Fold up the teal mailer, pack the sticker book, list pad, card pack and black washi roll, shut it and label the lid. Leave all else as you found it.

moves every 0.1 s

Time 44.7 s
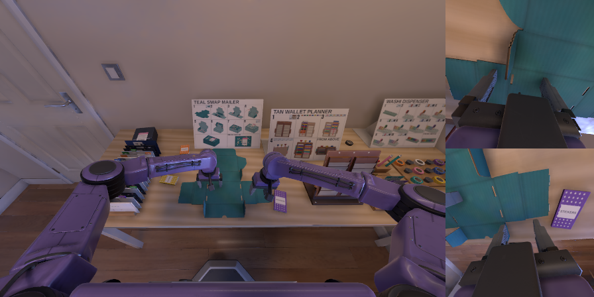C548 R544660327489599500599511501056e617588282 L486678345500600500600500501094e420592303 E500548

R543513533500500496500
R533516526500500497500
R525518520
R515521513500500498500
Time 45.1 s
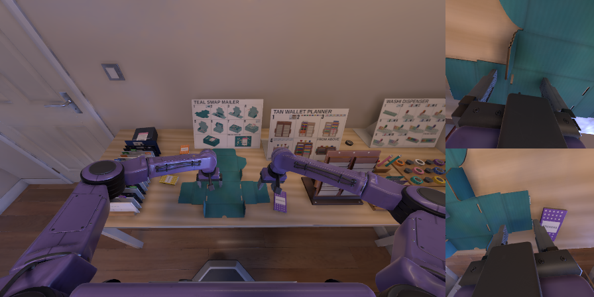C548 R554664335492600500600508501056e618588281 L486678345500600500600500501094e420592303 E500548

R508523508
R502525504
R499525503e495512502
R498524502
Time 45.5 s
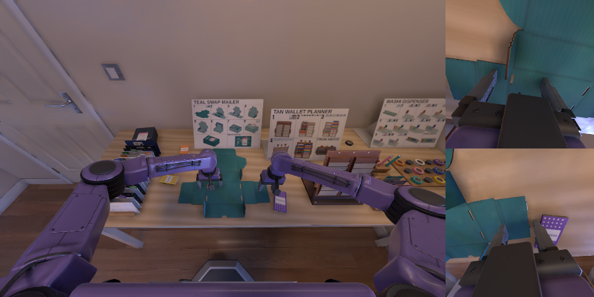C548 R555671336493600500600507501056e617590281 L486678345500600500600500501094e420592303 E500548

R498521501
R499517502
R499514502
R499512502
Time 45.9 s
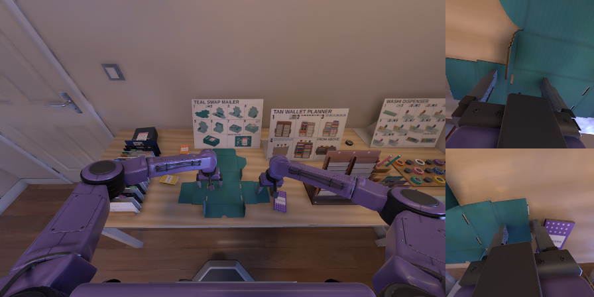C548 R554676336493600500600507501056e616593282 L486678345500600500600500501094e420592303 E500548

R498510501
R496507501
R492504501
R491503502
